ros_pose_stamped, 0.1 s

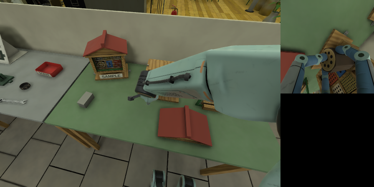R 438 245 104, 50 -1 -86, 86 -1 50, 36, tips 0 -9 141, 32 12 145, -33 11 145. Base. Camera 56 225 600, 61 12 -79, 19 -98 0
pose: {position: {x: 0.4383, y: 0.2445, z: 0.1039}, orientation: {x: 0.688, y: 0.677, z: 0.181, w: 0.188}}
gripper: {position: 0.0358}
thumb: {thumb_x: 0.0000, thumb_y: -0.0085, thumb_z: 0.1409}
index: {index_x: 0.0323, index_y: 0.0120, index_z: 0.1451}
middle: {middle_x: -0.0328, middle_y: 0.0114, middle_z: 0.1452}
base: {forward: 0.0000, left: 0.0000, turn_left: 0.000}

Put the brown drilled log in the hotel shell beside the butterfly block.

pose: {position: {x: 0.4427, y: 0.2459, z: 0.0995}, orientation: {x: 0.684, y: 0.679, z: 0.186, w: 0.193}}
gripper: {position: 0.0208}
thumb: {thumb_x: 0.0000, thumb_y: -0.0044, thumb_z: 0.1387}
index: {index_x: -0.0057, index_y: 0.0030, index_z: 0.1261}
middle: {middle_x: 0.0052, middle_y: 0.0034, middle_z: 0.1272}
base: {forward: -0.0001, left: 0.0002, turn_left: 0.000}
